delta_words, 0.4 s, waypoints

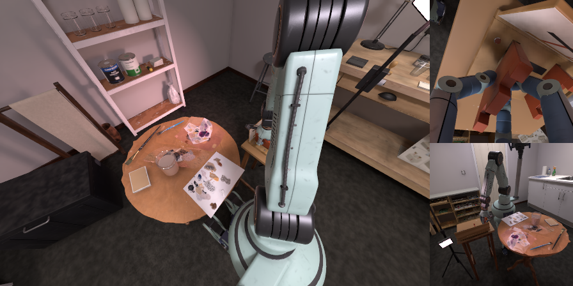R 265 631 455, 17 98 12, 70 -21 69, 6, tips 0 -14 145, 6 8 142, -5 8 142. Base. Head -45 55. Camera 665, 0 82 57, 100 0 0

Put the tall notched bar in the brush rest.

R left 1 down 2 near 1 tipaway 2 tipleft 2 open 1t500522488i482485485m518485485 B500500500 E500500
